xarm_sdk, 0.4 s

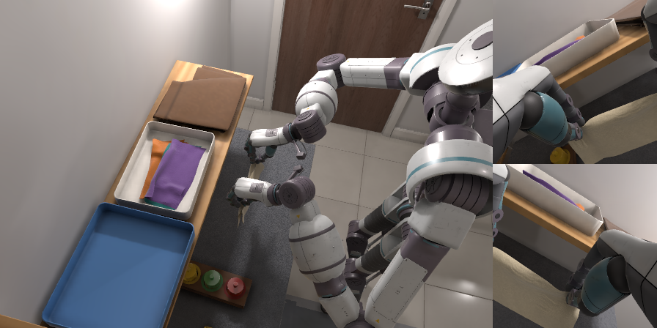R 553 18 301, 24 7 -97, 97 0 24, 0, tips 20 44 153, 30 59 154, 8 58 153. L 555 196 302, 25 -8 -96, -97 0 -25, 0, tips 19 -47 154, 30 -62 155, 6 -64 154. Base. Camera 420 898 1522, 10 -57 -82, -97 -23 4
right.set_servo_cartesian([552.9, 17.5, 301.0, 165.9, -3.7, 90.7])
right.set_gripper_position(0)
right.move_thumb(20.5, 44.1, 152.8)
right.move_index(29.6, 59.0, 153.7)
right.move_middle(7.6, 57.6, 152.8)
left.set_servo_cartesian([555.4, 196.2, 302.5, -165.3, -4.1, -91.2])
left.set_gripper_position(0)
left.move_thumb(19.2, -47.2, 154.1)
left.move_index(30.4, -61.8, 154.7)
left.move_middle(5.9, -63.7, 154.3)
base.move(0.0, 0.0, 0.0)

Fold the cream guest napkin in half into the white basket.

right.set_servo_cartesian([557.5, 34.1, 345.9, 165.7, -3.8, 90.7])
right.set_gripper_position(2)
right.move_thumb(24.4, 73.3, 141.3)
right.move_index(28.5, 40.7, 144.9)
right.move_middle(7.2, 50.5, 148.6)
left.set_servo_cartesian([560.6, 211.7, 347.3, -165.3, -3.9, -91.2])
left.move_thumb(25.5, -82.1, 139.3)
left.move_index(28.0, -39.6, 144.5)
left.move_middle(6.6, -55.1, 149.8)
base.move(0.0, -0.1, 0.0)
